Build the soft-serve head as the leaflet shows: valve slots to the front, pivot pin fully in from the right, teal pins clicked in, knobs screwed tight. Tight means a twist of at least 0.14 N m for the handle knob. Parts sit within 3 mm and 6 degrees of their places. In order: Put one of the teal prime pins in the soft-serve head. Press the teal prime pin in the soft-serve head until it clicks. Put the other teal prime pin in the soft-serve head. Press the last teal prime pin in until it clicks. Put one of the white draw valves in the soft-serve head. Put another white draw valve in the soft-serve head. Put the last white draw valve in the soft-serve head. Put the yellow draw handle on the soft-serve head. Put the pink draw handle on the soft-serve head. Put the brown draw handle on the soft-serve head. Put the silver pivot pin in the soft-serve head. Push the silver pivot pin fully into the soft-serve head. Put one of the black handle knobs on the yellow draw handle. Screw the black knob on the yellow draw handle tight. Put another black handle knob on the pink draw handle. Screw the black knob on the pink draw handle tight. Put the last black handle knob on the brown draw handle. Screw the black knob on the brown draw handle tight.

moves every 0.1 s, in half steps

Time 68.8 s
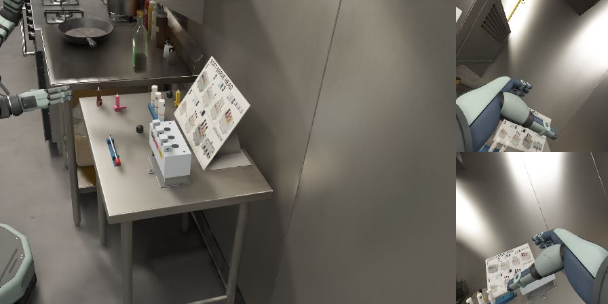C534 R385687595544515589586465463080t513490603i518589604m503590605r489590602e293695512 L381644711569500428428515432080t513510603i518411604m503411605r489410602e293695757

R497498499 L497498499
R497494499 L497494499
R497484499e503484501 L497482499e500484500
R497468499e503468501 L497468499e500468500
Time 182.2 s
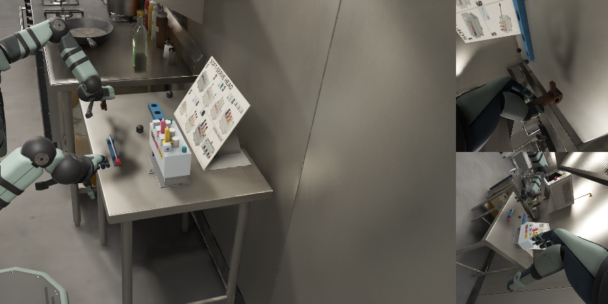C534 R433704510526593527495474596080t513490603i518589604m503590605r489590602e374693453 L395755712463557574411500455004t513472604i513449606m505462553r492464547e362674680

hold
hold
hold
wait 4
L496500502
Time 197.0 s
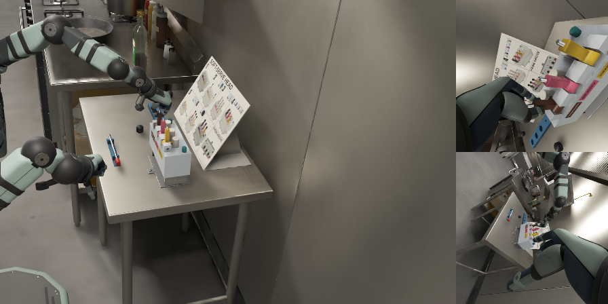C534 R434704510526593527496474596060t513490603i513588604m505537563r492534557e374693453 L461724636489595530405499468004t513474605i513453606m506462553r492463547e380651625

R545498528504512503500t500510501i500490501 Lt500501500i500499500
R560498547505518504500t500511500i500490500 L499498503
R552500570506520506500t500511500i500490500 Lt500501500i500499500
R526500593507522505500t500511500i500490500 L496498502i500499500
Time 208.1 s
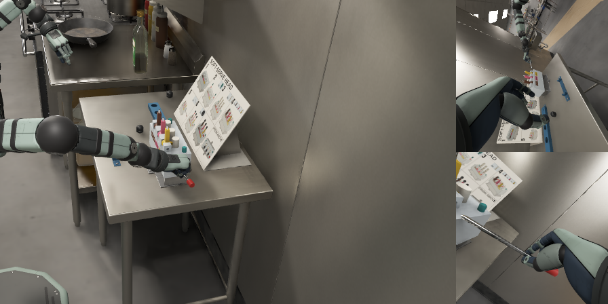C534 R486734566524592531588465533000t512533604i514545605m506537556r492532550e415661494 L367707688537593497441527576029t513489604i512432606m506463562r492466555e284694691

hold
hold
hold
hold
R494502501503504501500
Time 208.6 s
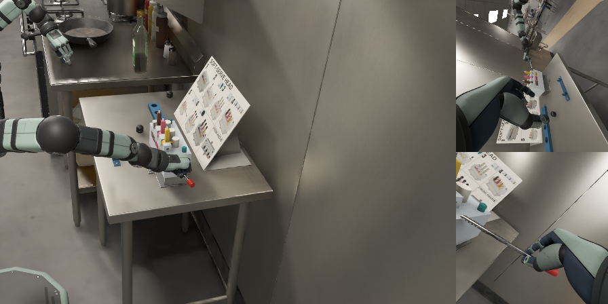C534 R486734566524592531588465533000t512533604i514545605m506537556r492532550e416661494 L367707688537593497441527576029t513489604i512432606m506463562r492466555e284694691

R491506505505510502500
R489508508508512502500
R487508509508512502500
R487508509508512502500
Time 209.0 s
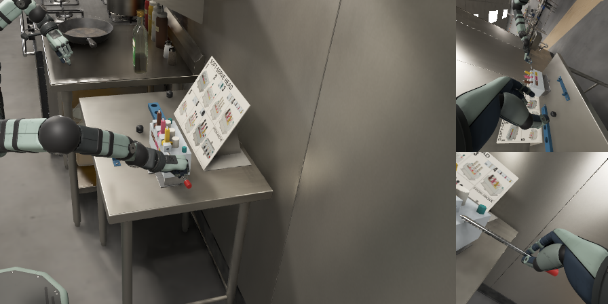C534 R484736568525591534591465524000t512533604i514545605m506537556r492532550e416662495 L367708688537593497441527576029t513489604i512432606m506463562r492466555e284694691

R488506507506512503500
hold
R497500499
hold
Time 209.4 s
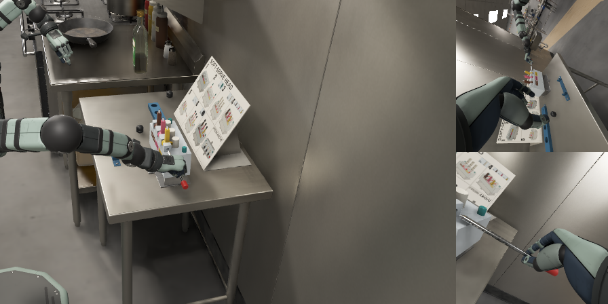C534 R483737569526590535592466519000t512533604i514545605m506537556r492532550e417662496 L367708688537593497441527576029t513489604i512432606m506463562r492466555e284694691

hold
hold
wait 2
R497500506502502499500
R493500513502504499500
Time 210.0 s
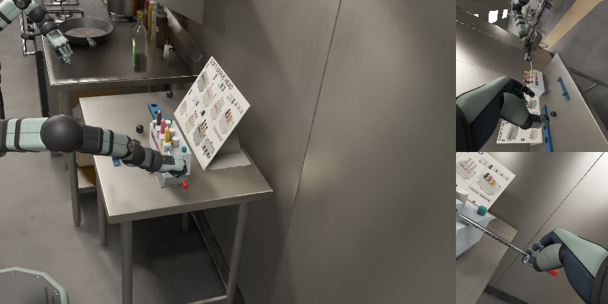C534 R483737569526590535592466518000t512533604i514545605m506537556r492532550e417662497 L367707688537593497441527576029t513489604i512432606m506463562r492466555e284694691

R491500516500504500500
R491498516
R491498521
R490498524
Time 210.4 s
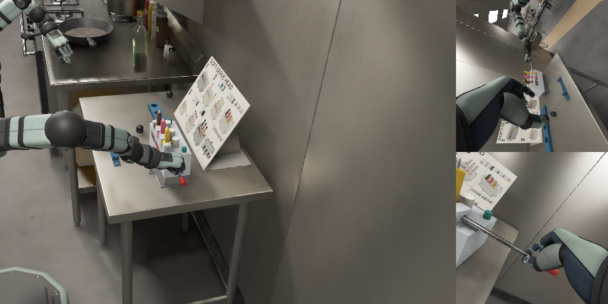C534 R481737574527590535593466516000t512533604i514545605m506537556r492532550e419662501 L367708688537593497441527576029t513489604i512432606m506463562r492466555e284694691

R488498527
R487498530
R487498530
R487498530
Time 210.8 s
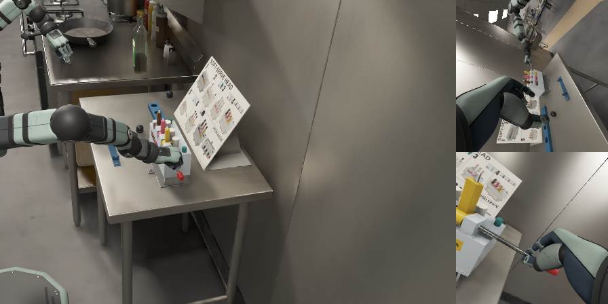C534 R479737580527590535593466516000t512533604i514545605m506537556r492532550e420661507 L367708688537593497441527576029t513489604i512432606m506463562r492466555e284694691

R487500530
R488498532
R487496530
R487498530
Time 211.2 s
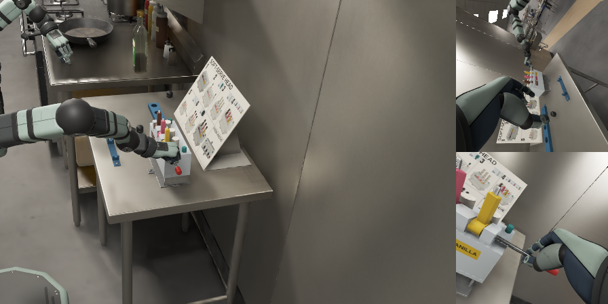C534 R477737587527590535593466516000t512533604i514545605m506537556r492532550e421660513 L367708688537593497441527576029t513489604i512432606m506463562r492466555e284694691

R486498528
R488498525e505506522
R493498513
hold
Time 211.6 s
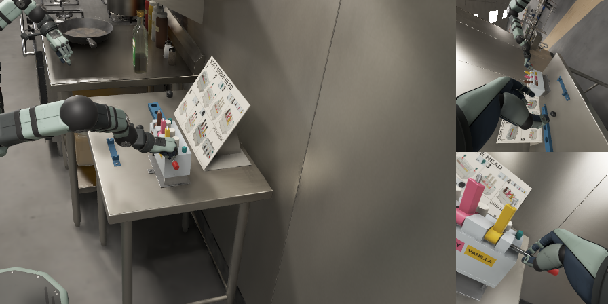C534 R474737593526590535593466516000t512533604i514545605m506537556r492532550e422661517 L367708688537593497440527576029t513489604i512432606m506463562r492466555e284694691

hold
Rt501508498i501493498
Rt500503499i500498499
Rt500499500i500501500
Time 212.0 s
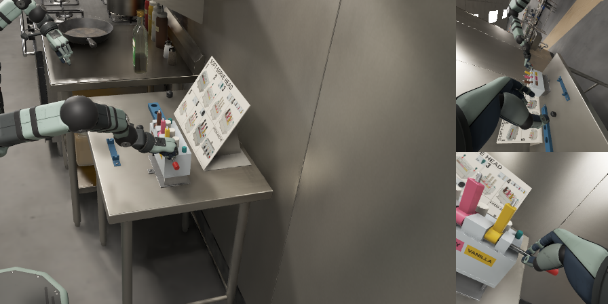C534 R474737593527590535593466516000t512533604i514546606m506537556r492532550e422661517 L367707688537593497441527576029t513489604i512432606m506463562r492466555e284694691

R500498496
Rt500499500
R501498493i500501500
R502498487497500506500t501497500i500503500
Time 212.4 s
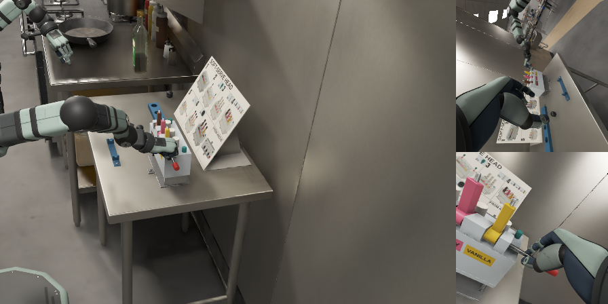C534 R475737592527590535593466516000t511531605i514547606m506537556r492532550e422661517 L367708688537593497441527576029t513489604i512432606m506463562r492466555e284694691

R506496478493498513500t501493499i499508499m500500502r500501502
R511494471492498518500t501490500i499510500m500501503r500501504
R512496464490498524500t500490500i499511500m500501503
R513496461488498525500m500501503r500501504
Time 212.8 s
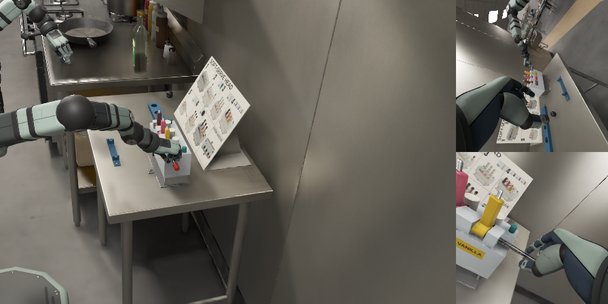C534 R477737587514595529596479519012t512522604i513556605m506537558r492532553e421658514 L367708688537593497441527576029t513489604i512432606m506463562r492466555e284694691

R514494463488496525500
R513494465489496522500r500501502
R510494472492498518500m500500501
R506496481495500512500
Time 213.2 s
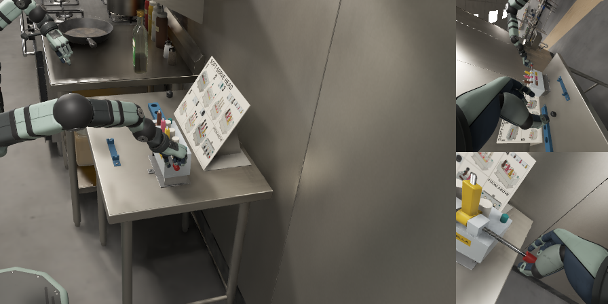C534 R479736580498598522597496523018t512519604i513560605m506538560r492533555e420657513 L367708688537593497441527576029t513489604i512432606m506463562r492466555e284694691

hold
Rm500499501
hold
hold
R502500492t501504500i500497500m500500501
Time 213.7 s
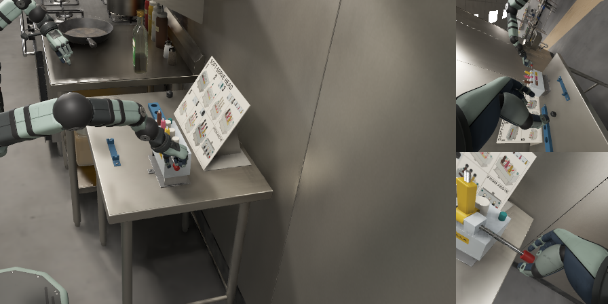C534 R479736579496598521597499523017t512519604i513560605m506537562r492534556e420657513 L367708688537593497441527576029t513489604i512432606m506463562r492466555e284694691

R507500487500498500500t501505500i500495500
R505500488
Rt500504500i500495500
Rt500504500i500495500
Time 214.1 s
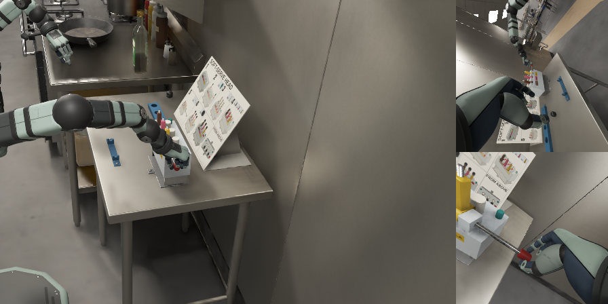C534 R480736578496598521597499523010t513523604i513555605m506537562r492534556e420657512 L367707688537593497441527576029t513489604i512432606m506463562r492466555e284694691

Ri500495500
Rt500504500i501495500
R498498501t500503499i500496499
R493498513t501509497i502491497m500500498r500500498
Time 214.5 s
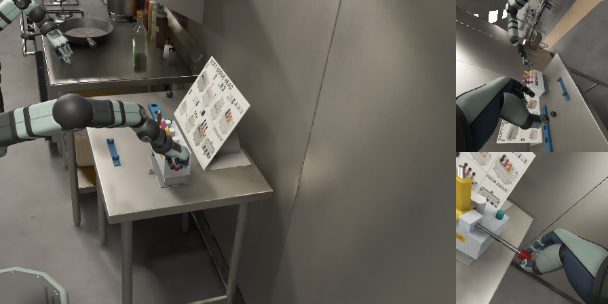C534 R480736578496598521597499523007t513525605i513552606m506537562r492534556e420657512 L367707688537593497441527576029t513489604i512432606m506463562r492466555e284694691

R486498528t501514495i502486494m500500497
R482496537i502487495r500500497
R481496540t502515495i502486495m500500497
R481496540t502514496i502487496m500500497r500500498
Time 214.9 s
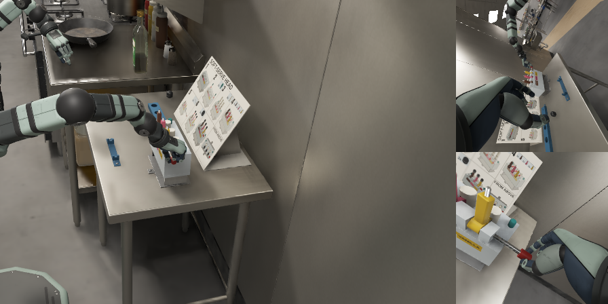C534 R477736587496598521597499523005t513526604i513551605m506537559r492534553e420656518 L367708688537593497441527576029t513489604i512432606m506463562r492466555e284694691

R483494539r500500498
R484494536
R485496531m500500497r500500498
R488498527
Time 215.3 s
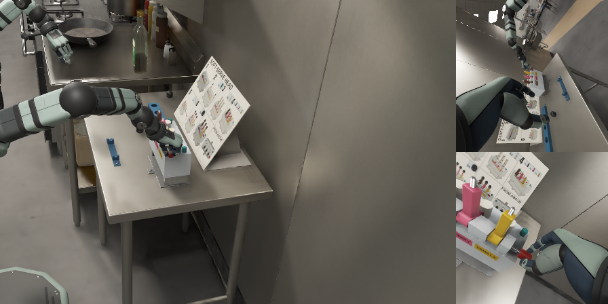C534 R474735595496598521597499523005t513526604i513552605m506537556r492534550e420655525 L367708688537593497441527576029t513489604i512432606m506463562r492466555e284694691

R489498522r500500498
R492498518m500500498r500501498
R493496516
R493496508
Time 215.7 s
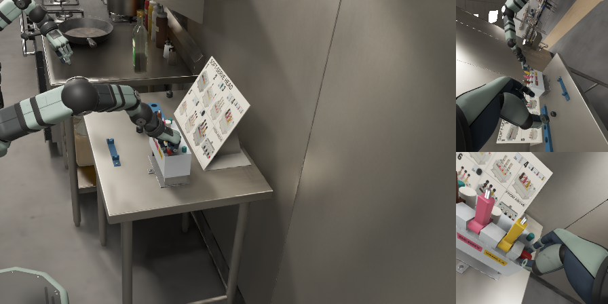C534 R472735599496598521597499523005t512527604i513552605m506537554r492535548e420655529 L367708688537593497441527576029t513489604i512432606m506463562r492466555e284694691

hold
Ri502486495m500501499r500501499
hold
hold
R497498499500500500500t501507498i501493498 L515492499496492502500
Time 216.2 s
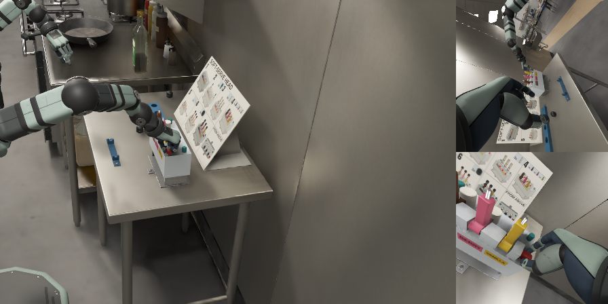C534 R472735599496598521597499523006t512527604i513552605m506538553r492536547e420655529 L367707688537593497441527576029t513489604i512432606m506463562r492466555e284694691

Rt501500500i500499500m500499501r500499501 L537486500494482506500
R498496501t500499500i500501500 L563478502492470511500
L583472505489462513500
Rt500499500i500501500 L594468505488456516500
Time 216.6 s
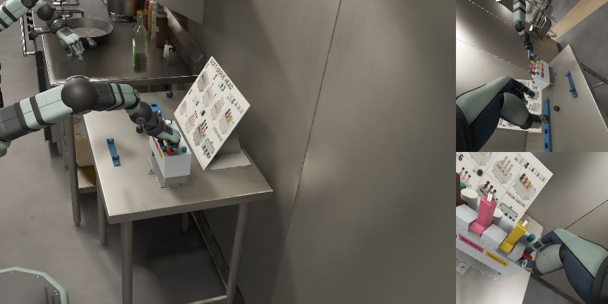C534 R472735599496598521597499523007t512525604i513553606m506537553r492535548e420655529 L379704690531595497425526561029t513489604i512432606m506463562r492466555e291688694

L599466505488452516500
R499496494t501495500i500505500 L600466504490450515500
R498490492t501492500i500508500m500501503r500500503 L600464504492450514500
R492476486501496497500t501489500i500511499m500499504r500499505 L599464505494450515500
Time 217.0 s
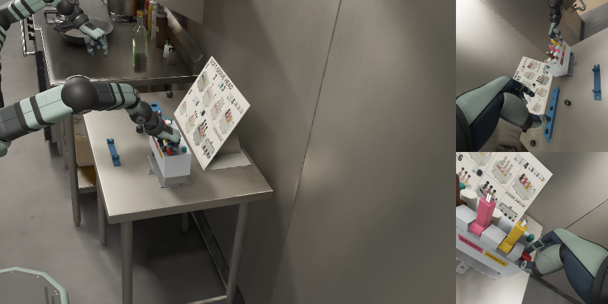C534 R472734599496598521597499523013t512521604i513558606m506537554r492534549e419654529 L400697692520598498406520529029t513489604i512432606m506463562r492466555e307675697

R487464473500488496500t500489500i500510500m499500505e493486458 L600466507494450515500e609434486
R475464443501476490500t500493500m499500505r500500504 L600466504495450516500e617432472
R462472414501466486500m499500505r500500503 L601468501497450515500e615420453
R453476398501462481500 L594466501499452514500e610414435
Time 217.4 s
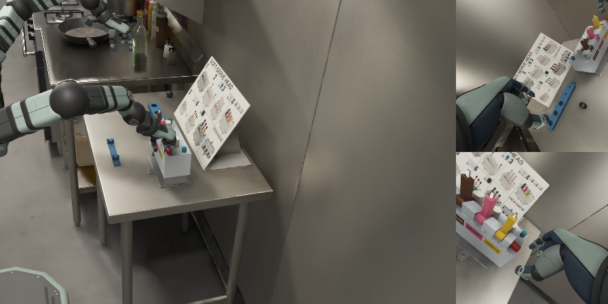C534 R467728588500598521592492538028t512512604i513567606m505537560r492534554e416651512 L421691694508600499401508493029t513489604i512432606m506463562r492466555e330660691

R452474396501460481500 L584466504501456513500e608424422
R451474399502460483500 L566474505501466511500e591448425
R452476403499458482500 L544484505501476506500e570470441
R452476403497458481500 L521492505501486502500
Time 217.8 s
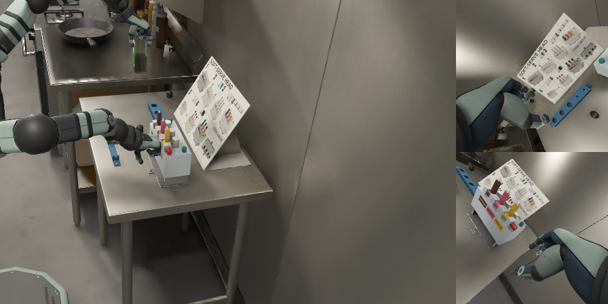C534 R458722566508597523575479563028t512511604i513567606m505537562r492534555e404656481 L436685695500600499405500468029t513489604i512432606m506463562r492466555e349648677

R452474403497460481500
R450474404497460481500e425624400
R450476404497458481500e436652425
R453478402495458482500e448640455
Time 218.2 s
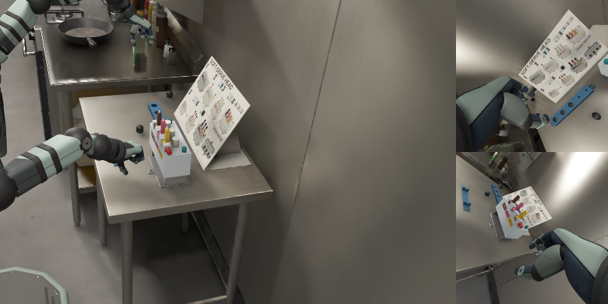C534 R450717549515596524553472580028t512511604i513567606m505537562r492534555e388682459 L437685695500600500406500465029t513489604i512432606m506463562r492466555e350647675

R456478399495460482500e451602477 L500500500
R453476398493462483500e456562486
R451474399490462482500e460532490
R452474403492462482500e469508490
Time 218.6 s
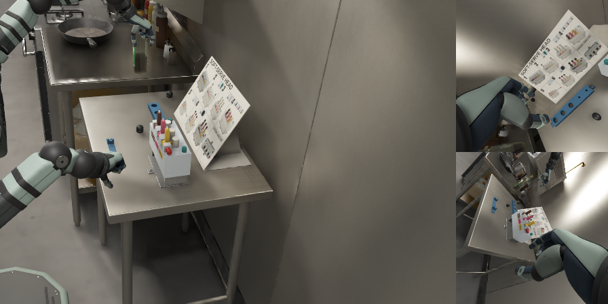C534 R441713528522594526523469592028t513511604i513567606m505537562r492534555e378700455 L437685695500600500406500466029t513489604i512432606m506463562r492466555e350648675

R455476410493466483500e471488489
R466480430493474488500e480480493
R478484452493482492500e487470493
R489490476496490497500e495476496
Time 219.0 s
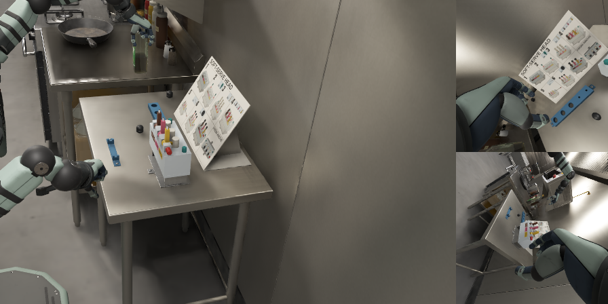C534 R433708510528592528497472596028t513511604i513567606m505537562r492534555e372697453 L437685695500600500406500466029t513489604i512432606m506463562r492466555e350648675

R494496494e502488499
Re502492499
hold
hold
